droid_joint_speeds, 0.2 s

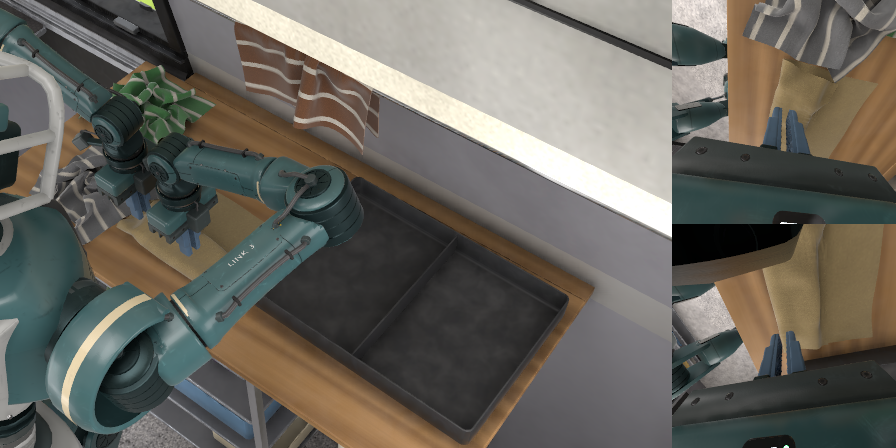R joints 104 16 -109 113 97 -71 4, 348 -9 87, 0 0 -100, 100 -1 0, 8. L joints 110 34 -118 123 96 -67 -7, 356 111 87, 0 -1 -100, 100 -1 0, 8. Torso joints 379. Base. Camera -255 -763 1290, 51 38 -78, 60 -80 0

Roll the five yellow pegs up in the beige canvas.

[-0.03, 0.00, -0.02, -0.05, -0.02, 0.00, -0.04, 0.75, -0.03, -0.01, -0.01, -0.03, -0.02, 0.01, -0.01, 0.75, 0.000, 0.000, 0.000, 0.00]
